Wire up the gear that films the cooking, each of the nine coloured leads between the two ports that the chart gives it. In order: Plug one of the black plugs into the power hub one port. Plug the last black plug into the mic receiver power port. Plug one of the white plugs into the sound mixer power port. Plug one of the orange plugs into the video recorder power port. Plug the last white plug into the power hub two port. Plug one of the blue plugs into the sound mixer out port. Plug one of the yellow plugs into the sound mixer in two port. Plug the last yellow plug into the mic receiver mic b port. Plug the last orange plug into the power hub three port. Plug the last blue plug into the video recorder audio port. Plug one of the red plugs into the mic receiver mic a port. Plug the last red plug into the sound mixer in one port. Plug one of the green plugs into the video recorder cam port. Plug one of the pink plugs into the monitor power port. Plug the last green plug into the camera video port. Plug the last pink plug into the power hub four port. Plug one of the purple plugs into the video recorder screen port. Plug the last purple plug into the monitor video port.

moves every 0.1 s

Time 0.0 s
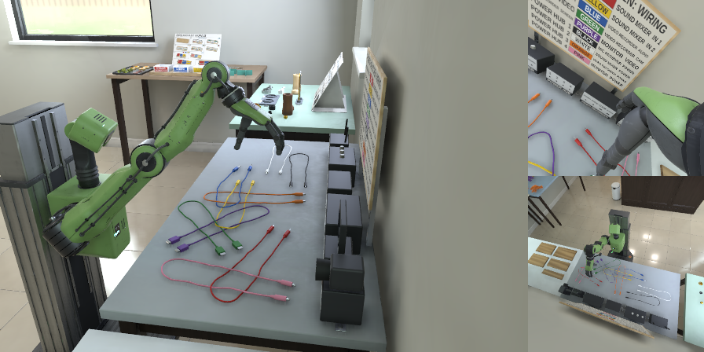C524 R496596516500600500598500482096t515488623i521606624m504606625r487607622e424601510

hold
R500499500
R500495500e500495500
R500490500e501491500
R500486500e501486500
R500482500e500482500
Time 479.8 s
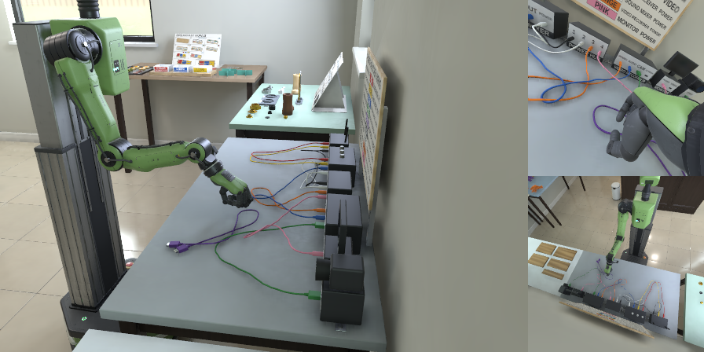C524 R479657543505600507592498462009t517530607i518564608m506544574r490541566e382618562

hold
hold
hold
R500503503498497501500
R501507506497493501500
R503511509496491502500
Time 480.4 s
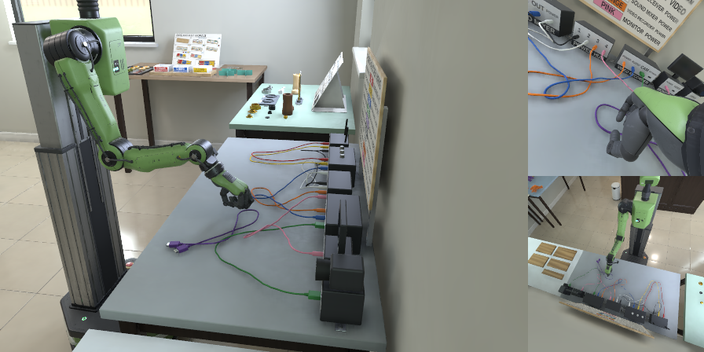C524 R479659544504600505594498466009t517530607i518564608m506544574r490541566e383618563

R503513509496491502500
R502514507496493501500
R501513504498495500500
R500510502499498500500
R500506501
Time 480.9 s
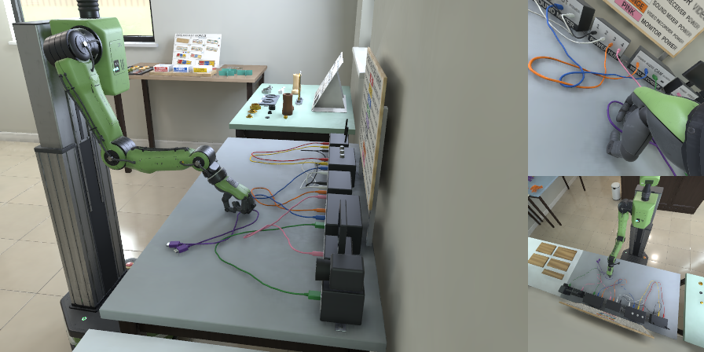C524 R480665547502600500597498477009t517530607i518564608m506544574r490541566e384618565

hold
hold
Rt501504500i501496500
Rt501505500i501495500
Ri501495500
Ri500495500
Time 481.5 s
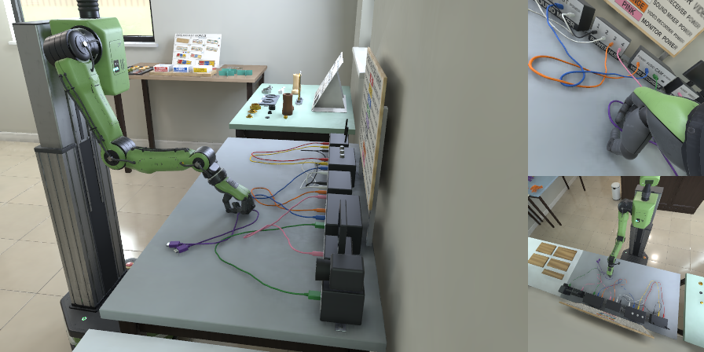C524 R480666547502600500597498477003t518534606i519559608m506544574r490541566e384618565

Ri500495500
Rt500502500i500495500
Rt500502500i501495500
Rt500503500i501495500
Rt500503500
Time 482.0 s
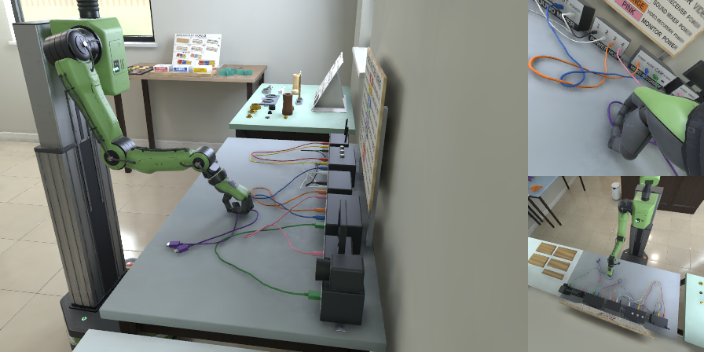C524 R480666547502600500597498477000t518537606i519552608m506544574r490541566e384618565

Rt499503500i500496499
Rt499504500i500496499
Rt500505500
Rt500504497i501496497
Rt501512492i502489492m500500498r500500498
Rt502519487i504483487m500500497r500500497
Rt503521486i504481486m500500497
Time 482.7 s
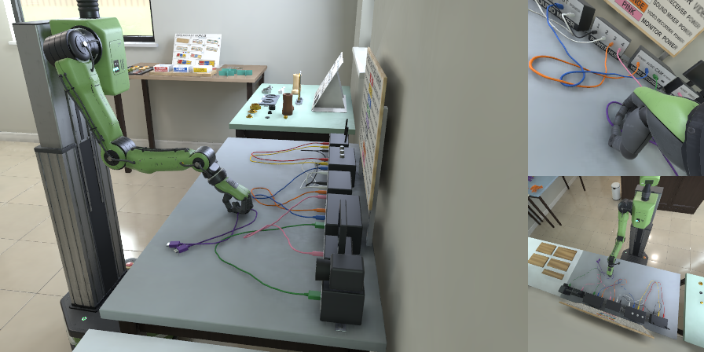C524 R480666547502600500597498477000t518538607i520551608m506544572r490541564e384618565

Ri504482486m500500497r500500497
Rm500500497r500500497
Rm500500497
Rm500500497r500501497
Rm500500497
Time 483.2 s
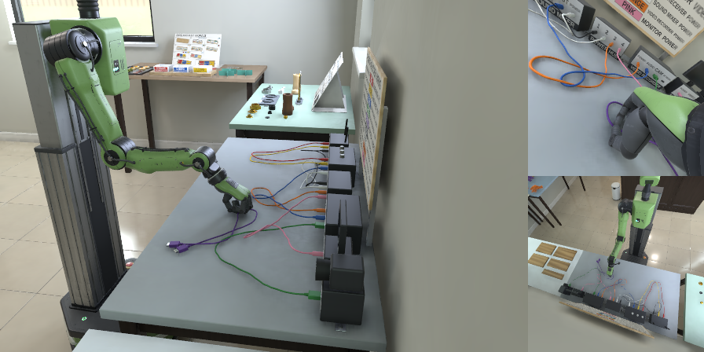C524 R480666547502600500597498477000t518538607i519551608m507544568r490541560e384618565

R500500499m500500497r500501497
R500496497500502499500m500500497r500501497
R500490495501504498500
R499482494502506497500m500501498r500501498
R499477492503507497500
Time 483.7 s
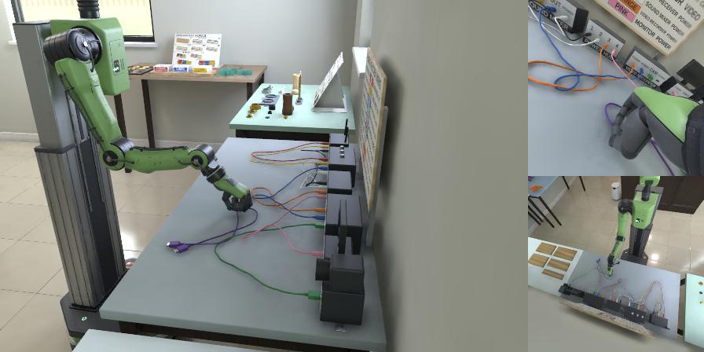C524 R480662545504600501596496472000t518539607i519551608m507544564r490543556e382618564

R499472490503509496500
R499468489504510494500
R498462487504511493500
R497457484504512493500
R498452482503511493500
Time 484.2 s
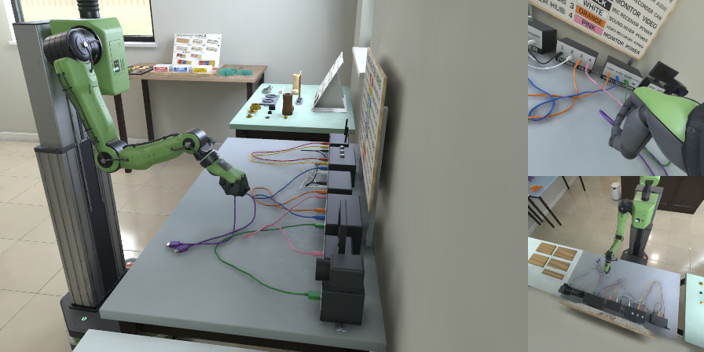C524 R479644539516599507588489455000t518539607i519551608m507545563r490543555e380619559

R500449480500508494500
R502447479496504496500
R503447477493501498500
R503447477491500500500
R504446477490499501500
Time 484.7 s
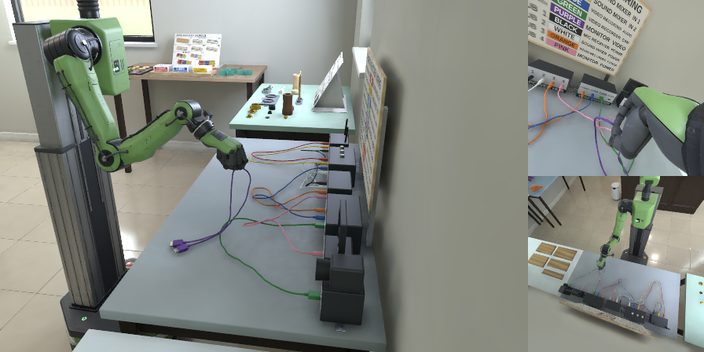C524 R480617528522597498584480450000t518539607i519551608m507545563r490543555e387614549

R504446477490499502500
R504447476491500502500
R504447476492500501500
R504447476492500501500
R503446477492500501500
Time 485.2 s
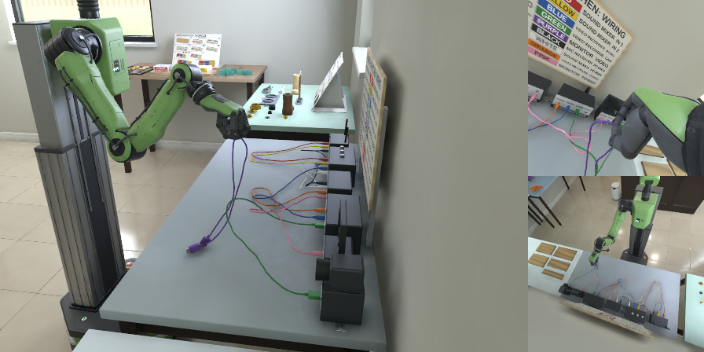C524 R482589515520596483585474454000t518539607i519551608m507545563r490543555e401601538

R503447477493501501500
R503448478494501501500
R503451478494501501500
R503455480495501500500
R502459482496501499500
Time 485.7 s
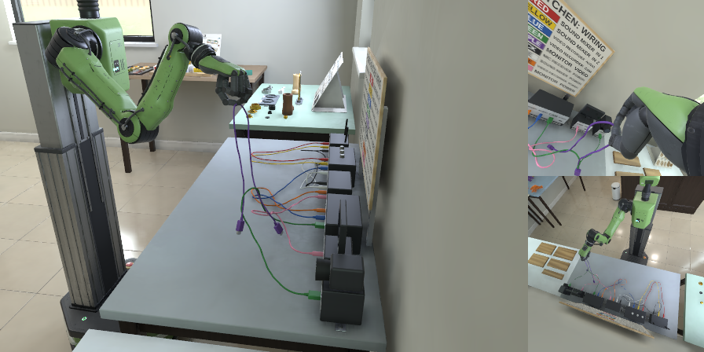C524 R484563503519594473585470456000t518539607i519551608m507545563r490543555e413584530

R502464484497501499500
R502468486497500500500
R502473488497500499500
R501477490
R500483493498500499500
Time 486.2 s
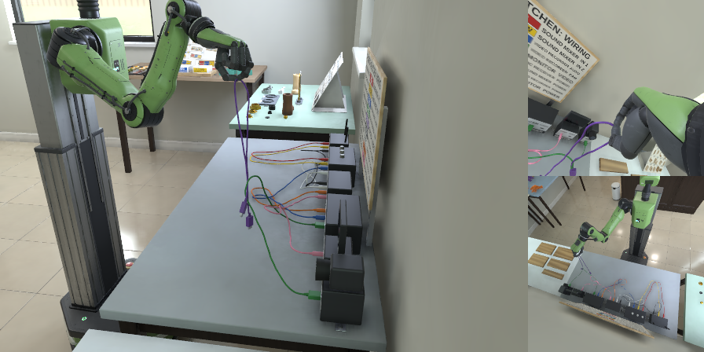C524 R485547496520593468584467457000t518539607i519551608m507545563r490543555e418572527

R500486495
R500492497
hold
hold
hold
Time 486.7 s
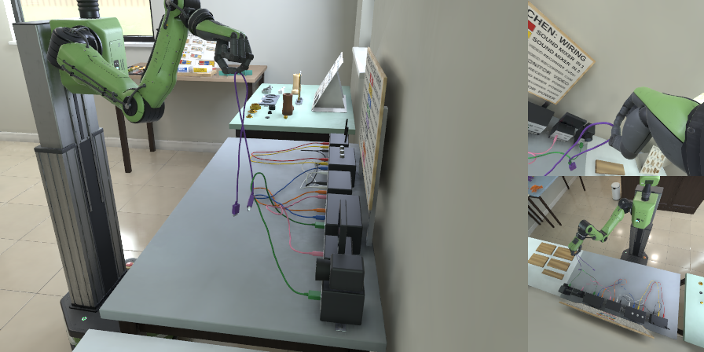C524 R485543495520592467584467457000t518539607i519551608m507545563r490543555e419569526

hold
hold
hold
hold
hold
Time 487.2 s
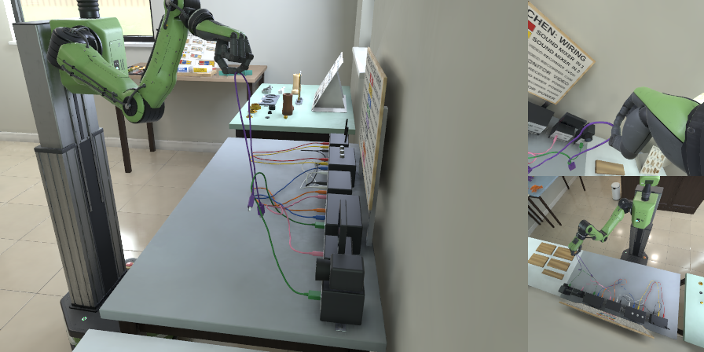C524 R485543495520592467584466457000t518539607i519551608m507545563r490543555e419569526

hold
hold
hold
hold
hold
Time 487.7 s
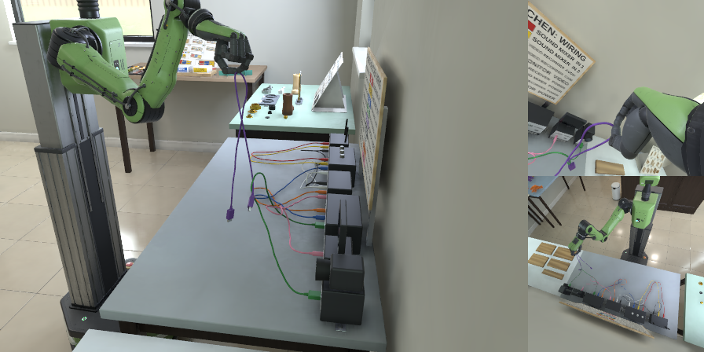C524 R485543495520592467584466457000t518539607i519551608m507545563r490543555e419569526

hold
hold
hold
hold
hold
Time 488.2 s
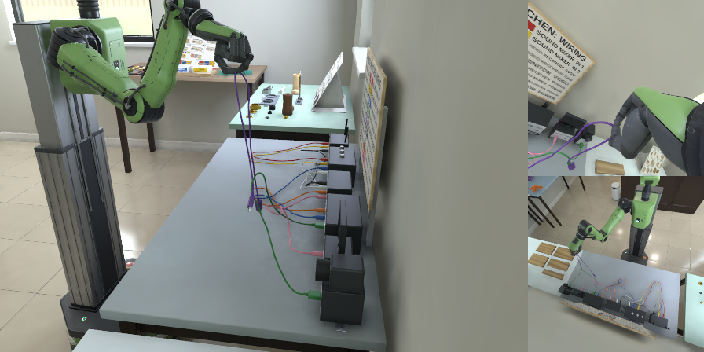C524 R485543495520592467584466457000t518539607i519551608m507545563r490543555e419569526

hold
hold
hold
hold
hold
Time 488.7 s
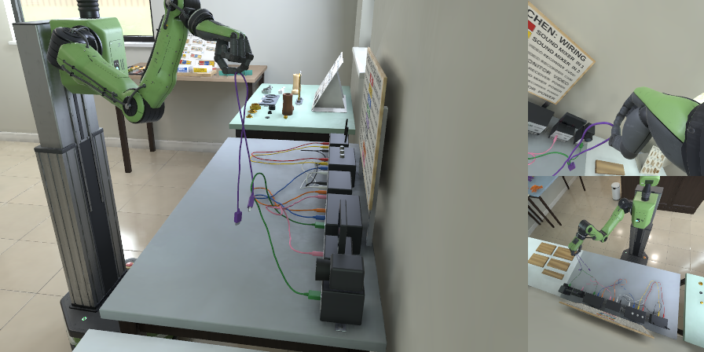C524 R485543495520592467584466457000t518539607i519551608m507545563r490543555e419569526

hold
hold
hold
hold
hold
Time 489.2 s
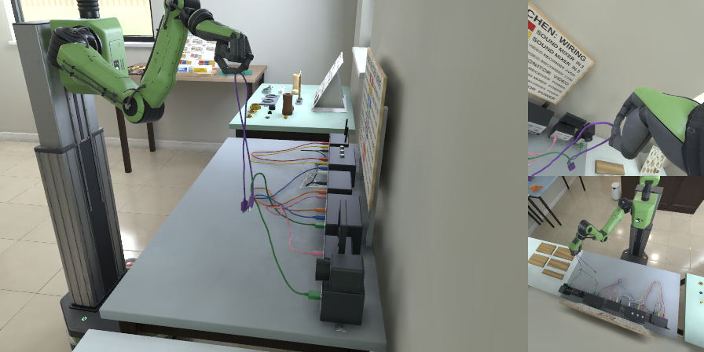C524 R485543495520592467584466457000t518539607i519551608m507545563r490543555e419569526

hold
hold
hold
hold
hold
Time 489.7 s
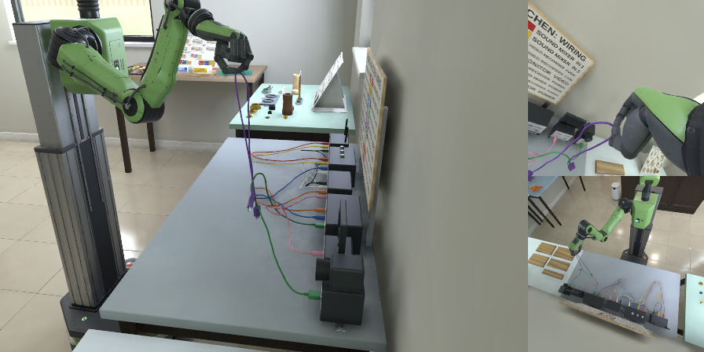C524 R485543495520592467584466457000t518539607i519551608m507545563r490543555e419569526

hold
hold
hold
hold
hold
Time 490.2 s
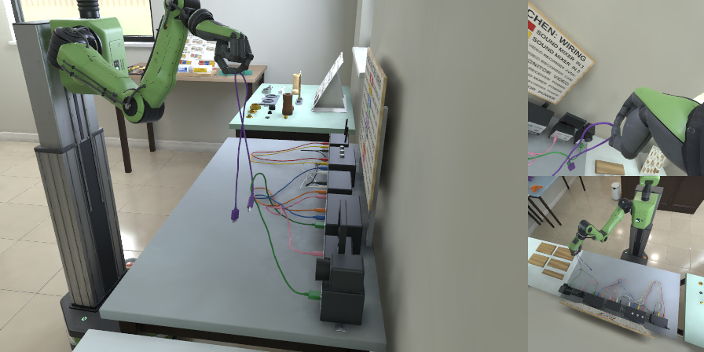C524 R485543495520592467584466457000t518539607i519551608m507545563r490543555e419569526

hold
hold
hold
hold
hold
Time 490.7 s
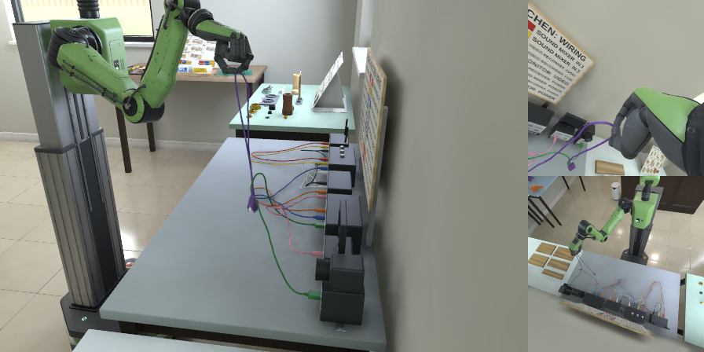C524 R485543495520592467584466457000t518539607i519551608m507545563r490543555e419569526

hold
hold
hold
hold
hold
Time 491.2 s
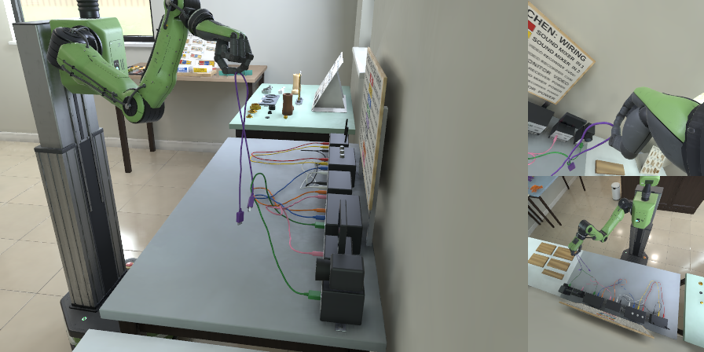C524 R485543495520592467584466457000t518539607i519551608m507545563r490543555e419569526

hold
hold
hold
hold
hold
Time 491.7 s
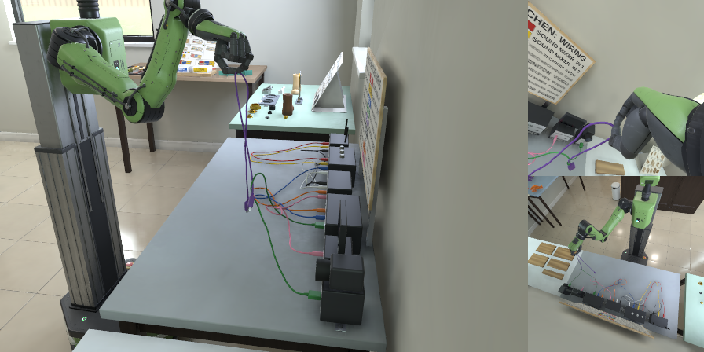C524 R485543495520592467584466457000t518539607i519551608m507545563r490543555e419569526

hold
hold
hold
hold
hold
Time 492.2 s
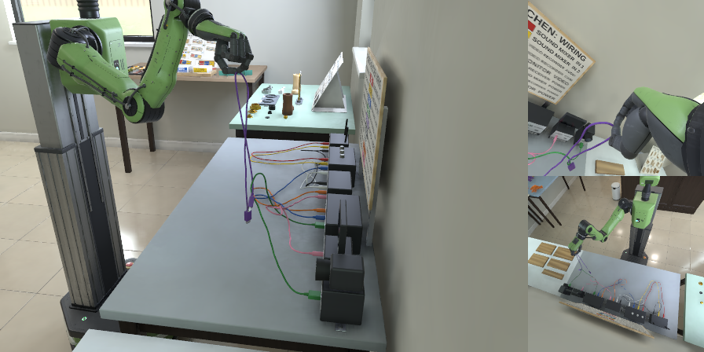C524 R485543495520592467584466457000t518539607i519551608m507545563r490543555e419569526

hold
hold
hold
hold
hold
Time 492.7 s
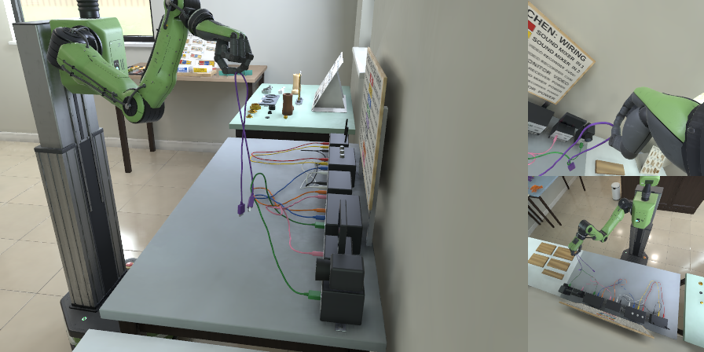C524 R485543495520592467584466457000t518539607i519551608m507545563r490543555e419569526

hold
hold
hold
hold
hold
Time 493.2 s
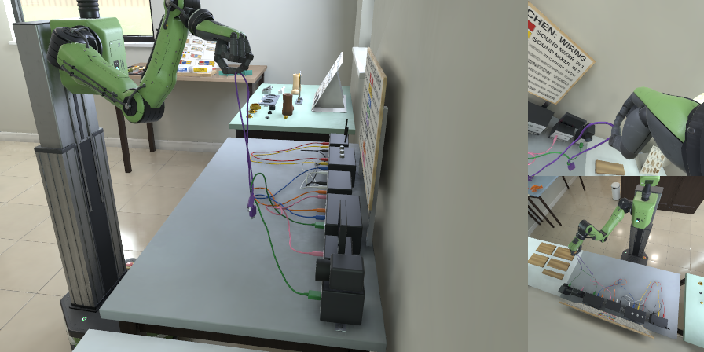C524 R485543495520592467584466457000t518539607i519551608m507545563r490543555e419569526

hold
hold
hold
hold
hold
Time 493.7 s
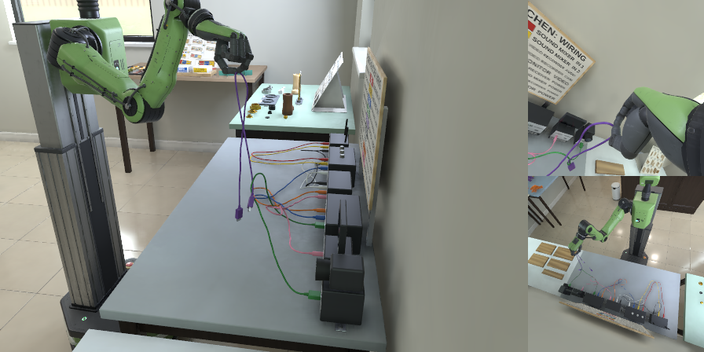C524 R485543495520592467584466457000t518539607i519551608m507545563r490543555e419569526

hold
hold
hold
hold
hold
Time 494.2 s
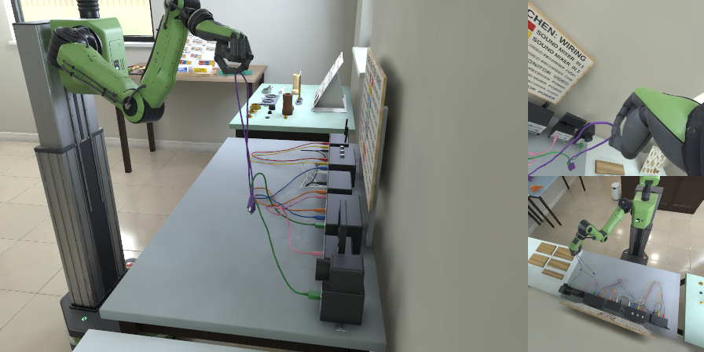C524 R485543495520592467584466457000t518539607i519551608m507545563r490543555e419569526

hold
hold
R498495501498499501500
R497490501496497502500
R495484502494495503500
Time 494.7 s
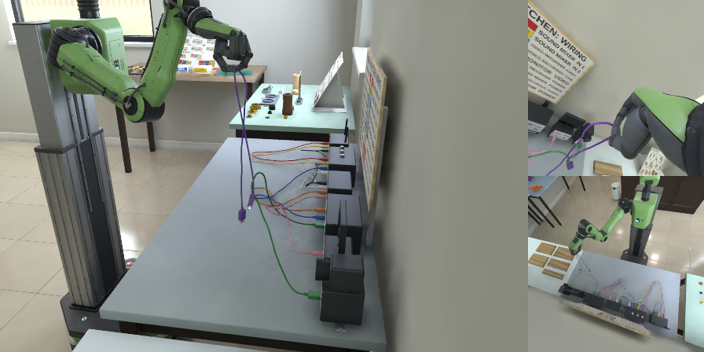C524 R485542495520592465585466460000t518539607i519551608m507545563r490543555e419568526

R493480503493494504500
R491476504491493504500
R490473504489492504500
R490473504488491505500
R490473504489492505500
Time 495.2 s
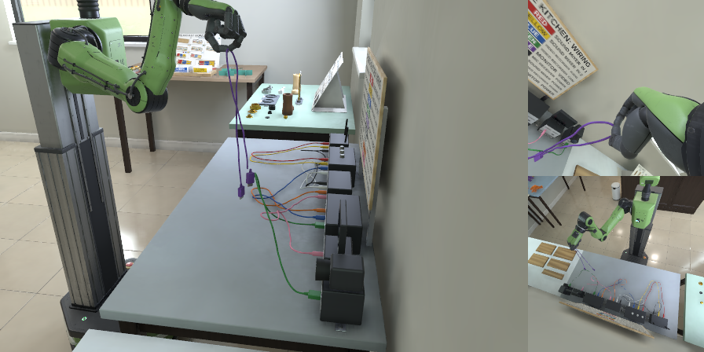C524 R480529496518586452592468477000t518539607i519551608m507545563r490543555e422561526

R491477503490493504500
R493481502491494504500
R495485502493495503500
R496488502495497502500
R497493501497498501500
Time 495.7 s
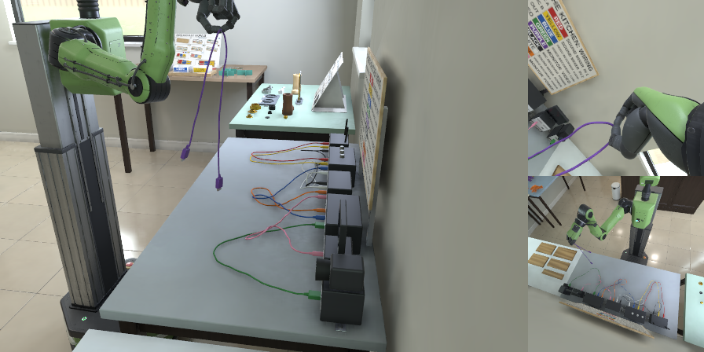C524 R477519497519579442595471491000t518539607i519551608m507545563r490543555e424555526

hold
hold
hold
hold
hold
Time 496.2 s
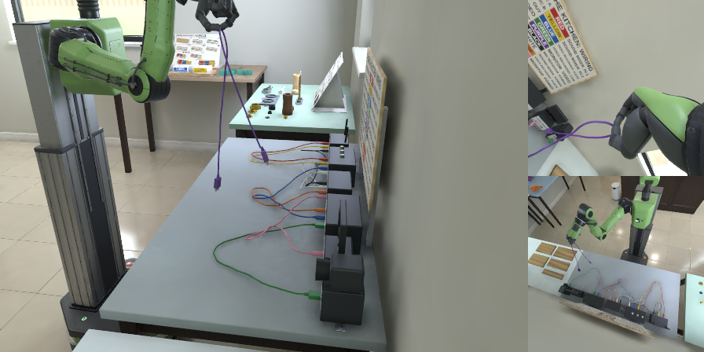C524 R477519497519579442596471492000t518539607i519551608m507545563r490543555e424555526

hold
hold
hold
hold
hold
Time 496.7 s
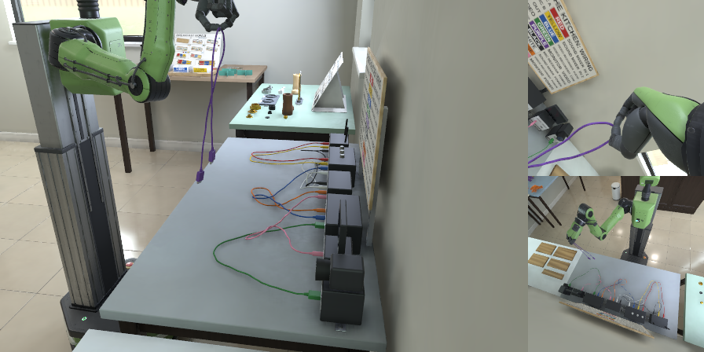C524 R477519497519579442596471492000t518539607i519551608m507545563r490543555e424555526

hold
hold
hold
hold
hold
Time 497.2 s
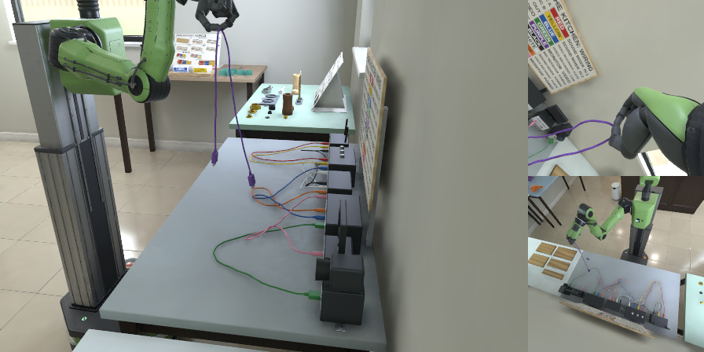C524 R477519497519579442596471492000t518539607i519551608m507545563r490543555e424555526

hold
hold
hold
hold
hold
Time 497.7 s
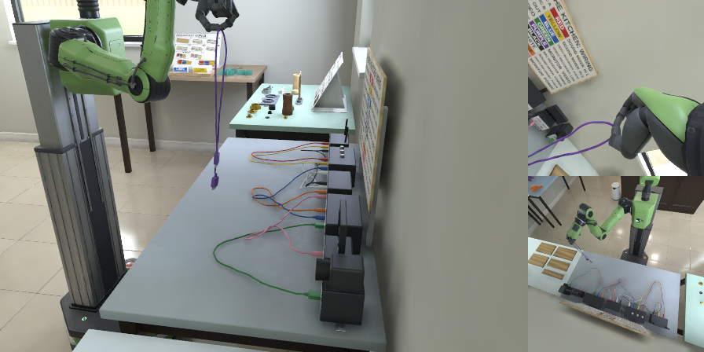C524 R477519497519579442596471492000t518539607i519551608m507545563r490543555e424555526

hold
hold
hold
hold
hold
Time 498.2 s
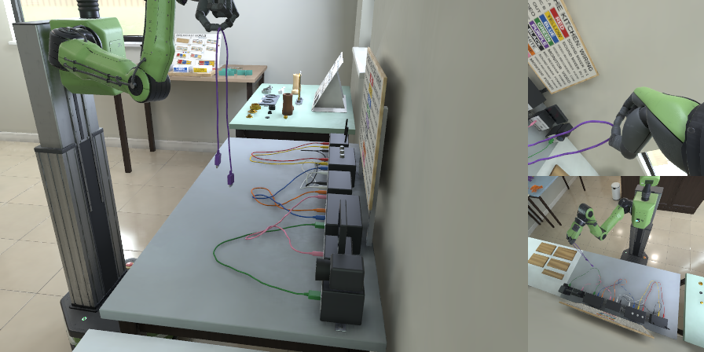C524 R477519497519579442596471492000t518539607i519551608m507545563r490543555e424555526

hold
hold
hold
hold
hold
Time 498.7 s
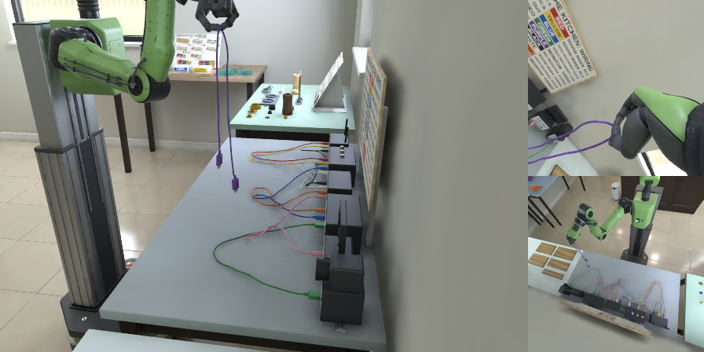C524 R477519497519579442596471492000t518539607i519551608m507545563r490543555e424555526

hold
hold
hold
hold
hold
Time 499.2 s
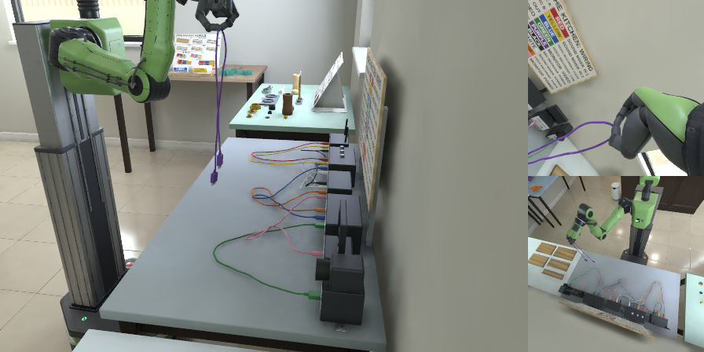C524 R477519497519579442596471492000t518539607i519551608m507545563r490543555e424555526

hold
R502501499501501500500
R504503497502501500500
R506506495503502499500
R507508493503503499500
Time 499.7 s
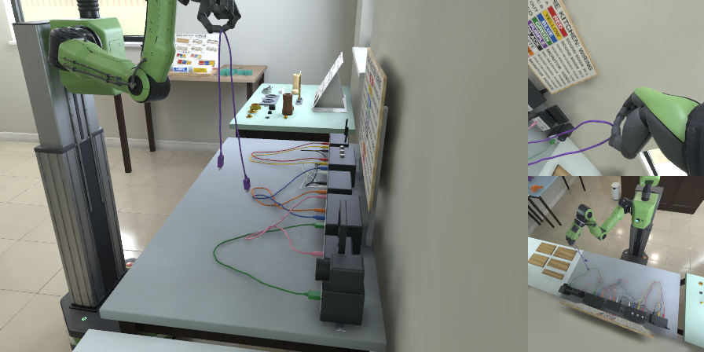C524 R478520495518580443595471490000t518539607i519551608m507545563r490543555e424555526

R509509492504503499500
R512510490505504499500
R516513487507505498500
R520516484508506497500
R523520481509507496500
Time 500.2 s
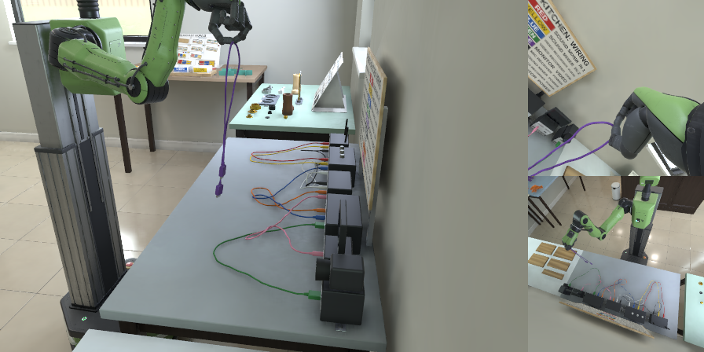C524 R485527489516586451593470479000t518539607i519551608m507545563r490543555e423556525

R526523478510508496500
R529526475511509494500
R530529475513510493500
R525535478515512493500
R519540482517514494500
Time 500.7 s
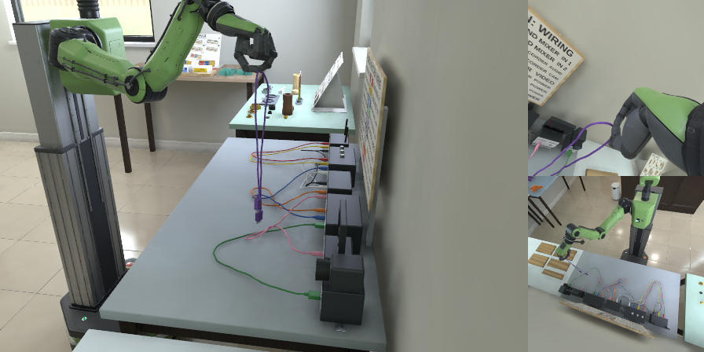C524 R499542478518593468585469456000t518539607i519551608m507545563r490543555e423555524

R510545489516514496500
R504547494513512498500
R500546497508509500500
R499543499505506500500
R494543502504506500500
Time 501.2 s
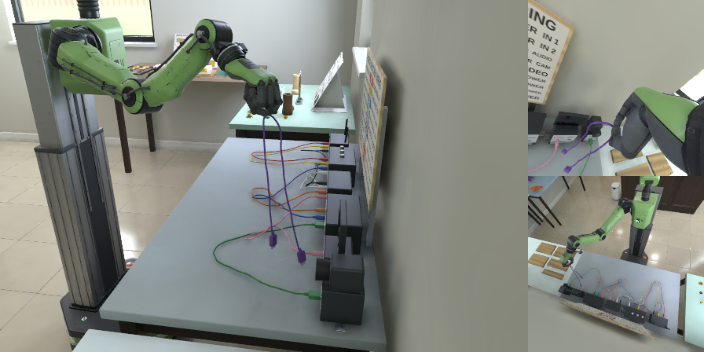C524 R502565475516598485573478436000t518539607i519551608m507545563r490543555e420563524

R489544506505507501500
R480545514504505504500
R472544521501502506500
R466543527498498507500
R463541530496495507500
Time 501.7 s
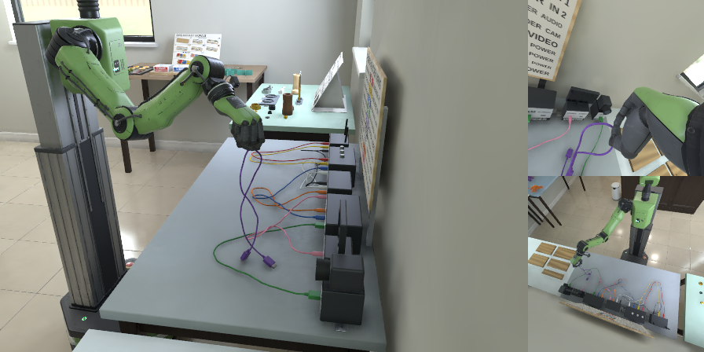C524 R490589483509599487571485431000t518539607i519551608m507545563r490543555e409584525

R462541530495494505500
R462542530495494504500
R463542529497495503500
R464541529498495502500
R464541529499495501500
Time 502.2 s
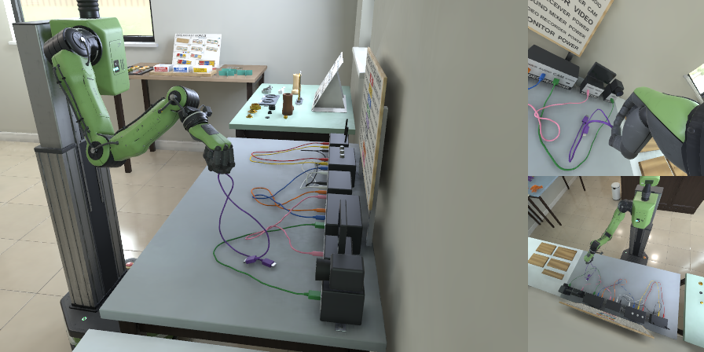C524 R470610498505598481578484439000t518539607i519551608m507545563r490543555e386605529

R464542529501496500500
R465541529503498499500
R466540528505499498500
R467538527505499496500
R468537526506499496500
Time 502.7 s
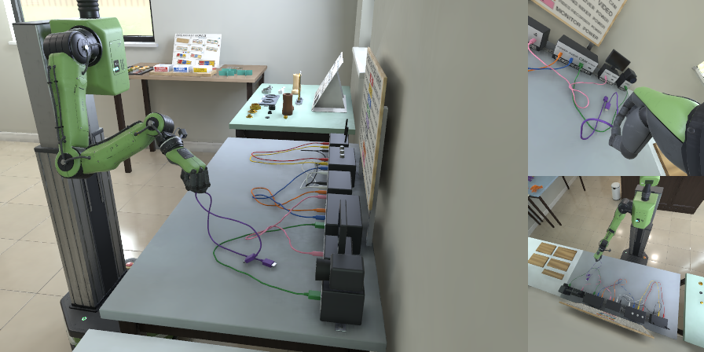C524 R452631512509599485580484442000t518539607i519551608m507545563r490543555e359615535

R470534525506499496500
R472532524507499496500
R473529522507499496500
R474527520507499496500
R477523518506499496500
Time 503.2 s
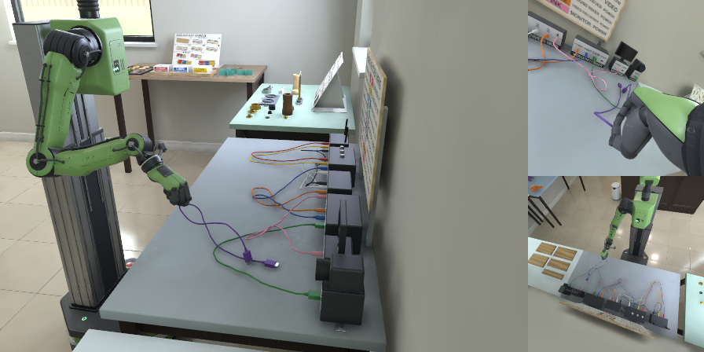C524 R438647524517599497579485441000t518539607i519551608m507545563r490543555e336615540

R480520516506500497500
R484517513505500497500
R487513510504500497500
R490510508503500498500
R492508507503500498500
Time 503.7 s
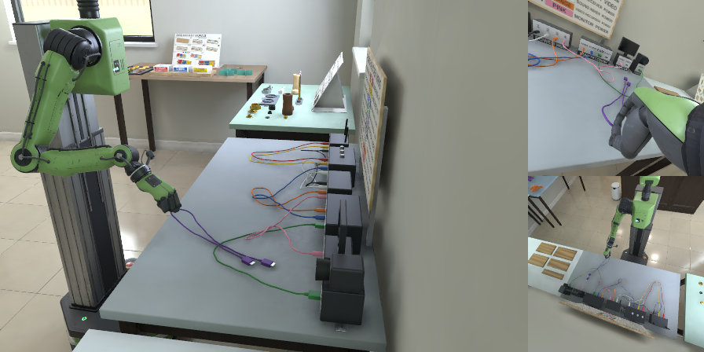C524 R430655530522597505579486440000t518539607i519551608m507545563r490543555e325613543

R493507506
R495505504502500499500
R497503502
hold
hold
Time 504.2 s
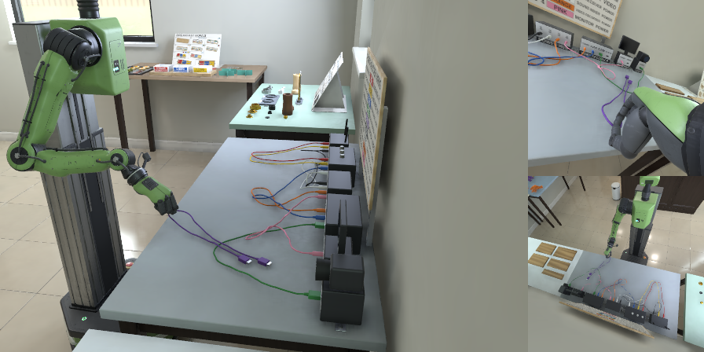C524 R428657532523597508579486440000t518539607i519551608m507545563r490543555e322612544

hold
Rt502518488i503483489
Rt502510501i500496505m500499502r500500501
Rt501485517i496523519m500501503r500499503
Rt498461517i496546516m500499508r500497506
Rt497450511i497547509m500499508r500498508
Rt498463501i500533498m500499508r500498507
